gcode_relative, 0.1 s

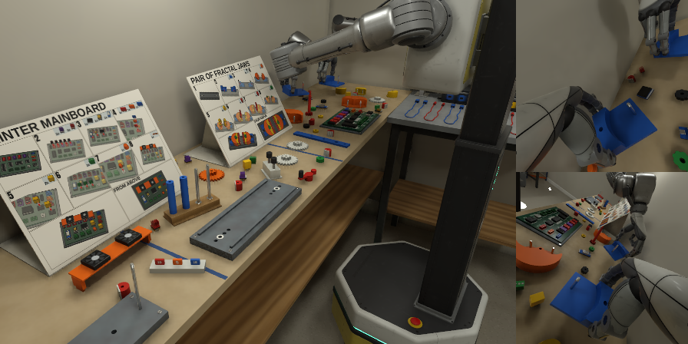R 640 -431 92, 0 0 -100, 9 100 0, 73, tips 11 6 134, 25 95 135, 7 96 135, -11 44 64. L 685 -154 93, 0 0 -100, -84 54 0, 74, tips 11 -6 134, 26 -95 135, 8 -96 135, -11 -44 64. Base. Camera -224 1293 533, 54 -71 -45, -80 -60 0

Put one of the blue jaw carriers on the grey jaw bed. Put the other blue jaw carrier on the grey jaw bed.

T1 G91 G1 X-7.9 Y11.1 Z18.8 A-0.1 B0.0 C-4.2 S58.6
T1 M100 (ring) 0.0 0.4 -1.0
T2 G91 G1 X-0.7 Y0.0 Z19.7 A0.0 B0.0 C0.0 S59.1
T2 M100 (ring) 0.0 -0.4 -1.0
